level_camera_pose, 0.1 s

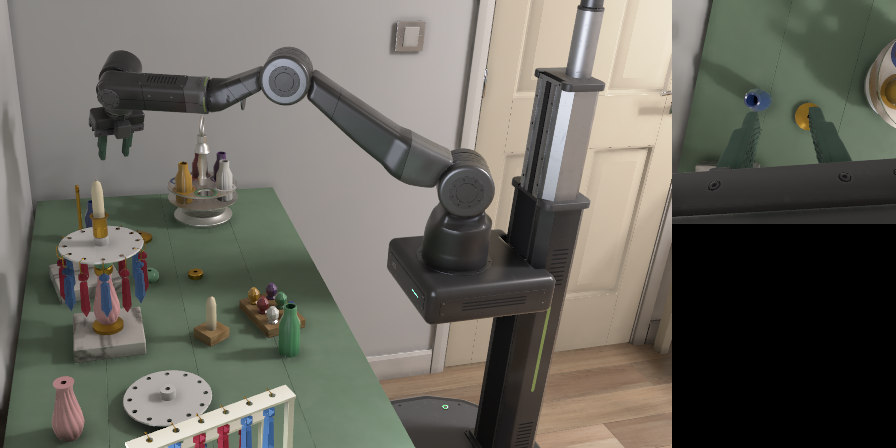R -480 636 1677, -21 93 31, 82 0 57, 44. Base. Camera 867, 2 43 90, 100 -6 0
R380659669479593531582500557044 B500500500

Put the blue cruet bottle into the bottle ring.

R372670667469589535575500567044
